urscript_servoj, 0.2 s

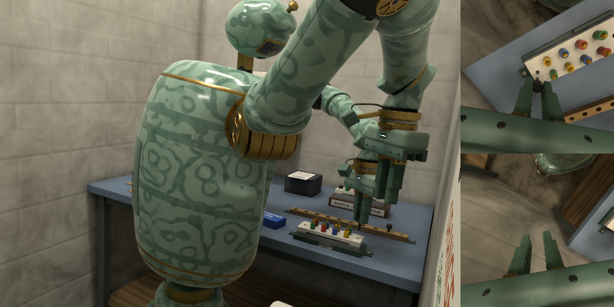R joints 11 128 14 142 148 -81 72, 313 -289 1030, -1 0 -100, -1 100 0, 19. L joints 115 2 -110 97 125 -83 122, 427 -44 894, 1 0 -100, -13 99 0, 15. Torso joints 253. Base. Camera -96 -852 1203, 20 96 -18, 98 -19 7
servoj([0.1976, 2.2421, 0.2421, 2.4749, 2.5904, -1.4100, 1.2612]) # right
rq_move(210) # right
servoj([2.0114, 0.0435, -1.9182, 1.6972, 2.1848, -1.4449, 2.1240]) # left
rq_move(221) # left
set_torso([0.253])
set_base([0.000, 0.000, 0.0000])

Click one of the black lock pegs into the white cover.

servoj([0.2009, 2.2409, 0.2404, 2.4764, 2.5903, -1.4107, 1.2617]) # right
servoj([1.9846, 0.0369, -1.9300, 1.6902, 2.1626, -1.4274, 2.1232]) # left
rq_move(255) # left
set_base([0.000, 0.000, -0.0005])
